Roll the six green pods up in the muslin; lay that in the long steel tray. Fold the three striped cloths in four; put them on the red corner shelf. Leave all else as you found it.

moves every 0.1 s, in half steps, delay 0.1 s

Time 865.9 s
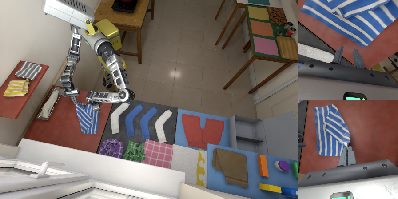C564 R355775372508586450401500485003e342746469 L403783361499600493467506594031e470701353

R471500518500510500500 L468500502500508500500 B500500522
R471500518500510500500 L468500504500508500500 B500500523
R473500518500508500500 L468500504500508500500 B500500523
R471502518500508500500 L466500504500510500500 B500500523
R469500518500510500500 L466500504500510500500 B500500524
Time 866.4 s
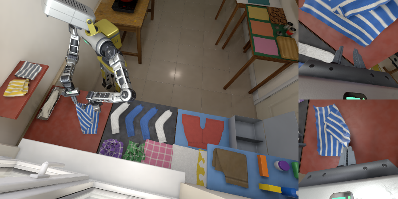C564 R356775372508586450401500485003e339748467 L404783361499600494466506594031e472705355

R467500520500510500500 L466500504500508500500 B500500524
R469500520500508500500 L464500505500508500500 B500500524
R467500520502508500500 L464500505500510500500 B500500524
R467500520502510500500 L464500505500510500500 B500500525
R469500518500510500500 L464500503500510500500e465504491 B500500525
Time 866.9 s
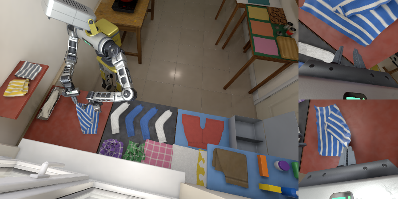C564 R356775372508587451401500484003e336749466 L404783361499600494466506594031e474708358

R467500520500510500500 L462500505500510502500e465502491 B500500524
R467500520500510500500 L462500505498510502500 B500500524
R465502521500510500500 L462500505498510500500 B500500524
R467500520500510500500 L464500503500508500500 B500500524
R467500520500510500500 L464498505500508500500 B500500524
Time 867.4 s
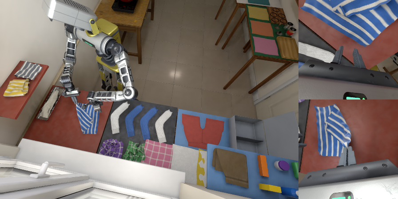C564 R356775371508586450401500484003e333750465 L404783360498600493466506594031e475710362

R469500518500508500500 L464498505500510500500 B500500524
R469500518500508500500 L464500505500510500500 B500500523
R469502520500510500500 L464500505500510500500 B500500523
R467500520500510502500 L464500505500510500500 B500500522
R469500518500510502500 L466500503500508500500 B500500522
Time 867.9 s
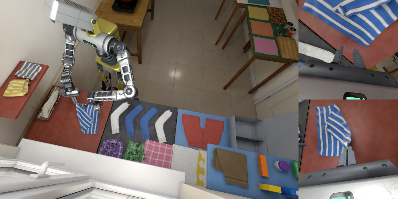C564 R357775371508586450401501484003e330751463 L404783360499600493466506594031e476712365

R471500518500508500500 L466500503500508500500 B500500521
R471500518500508500500 L468500504500508500500 B500500521
R471500518500508500500 L468500504500508500500 B500500520
R473502518500508500500 L468500504500508500500 B500500519
R473500516500508500500 L470500504500508500500 B500500518
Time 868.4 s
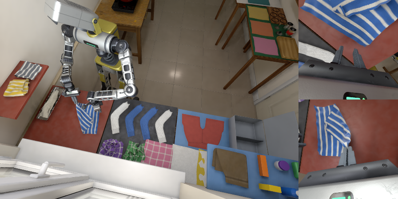C564 R356775372508587450401500484003e327751463 L404783360499600493466506594031e475713369

R473500516500508500500 L472500504500508502500 B500500518
R475500514500508500500 L472500504500508502500 B500500517
R477500514500508500500 L472500502500508500500 B500500516
R477500514500506500500 L474500502500506500500 B500500515
R479500514500506500500 L476500504500506500500 B500500514
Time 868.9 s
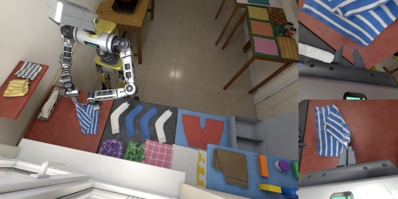C564 R356775372507586450401500485003e325751462 L404783360498600494467505594031e475714372

R481500513500506500500 L478500504500506500500e477496494 B500500513
R481500511500506500500 L478500504500506500500 B500500512
R483500511500506500500 L480500501498504500500 B500500511
R483500509 L482498501500504500500 B500500510
R485500509502504500500 L484500501500504500500 B500500509
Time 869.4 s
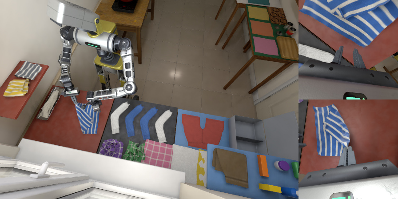C564 R355775372507586450401500486003e323751462 L403783361498600493467506594031e474714374

R487500509500504500500 L484500501500504500500 B500500508
R489500509500504500500 L486500503500504500500 B500500507
R488500507500504500500 L488500503500504500500 B500500506
R490500505 L490500501 B500500505
R492500505500502500500 L492500501500502500500 B500500503
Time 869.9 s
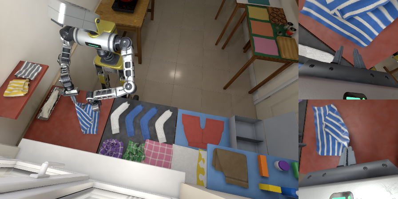C564 R354775373507586450401500486003e321751462 L402783361498600493468506595031e473714375

R494500504500502500500 L492500501 B500500502
R494500504500502500500 L494500500500502500500
R496500502 L496500500
R498500500 L496500500
R498500500
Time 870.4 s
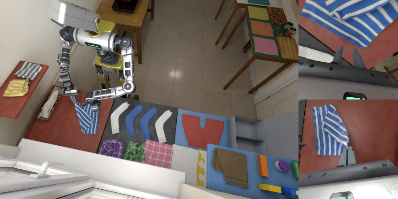C564 R353775373507587450401500487003e320750463 L401783361498600494469506595031e472715375

hold
hold
L497506508502506500500
L493512519502514500503
L490518529504520498500
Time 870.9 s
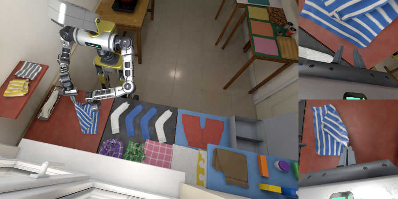C564 R353775374507586450401500487003e320750463 L400783361498600494470505595031e471715376

L486522533506524498503
L485524535506526498500
L487526535504528498500
L490530531504526498500
L492534523504522500500
